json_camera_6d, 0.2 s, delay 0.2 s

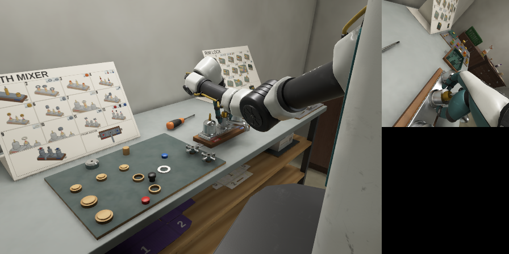R 128 -36 1005, 9 95 31, 62 -30 72, 42, tips 15 18 124, 24 75 125, 6 75 125, -10 41 65, -22 40 58. Base. Camera 434, 2 -92 -39
{"arm": {"position": [0.128, -0.036, 1.005], "rotation": [-0.777, -0.125, 0.617, 0.623, -0.300, 0.723], "gripper": 0.042, "thumb": [0.015, 0.018, 0.124], "index": [0.024, 0.075, 0.125], "middle": [0.006, 0.075, 0.125], "ring": [-0.010, 0.041, 0.065], "little": [-0.022, 0.040, 0.058]}, "base": [0.000, 0.000, 0.000]}

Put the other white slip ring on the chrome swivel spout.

{"arm": {"position": [0.126, -0.084, 0.979], "rotation": [-0.777, -0.130, 0.616, 0.623, -0.301, 0.722], "gripper": 0.040, "thumb": [0.015, 0.021, 0.124], "index": [0.024, 0.073, 0.125], "middle": [0.006, 0.073, 0.125], "ring": [-0.010, 0.040, 0.066], "little": [-0.021, 0.039, 0.059]}, "base": [0.000, 0.000, 0.000]}
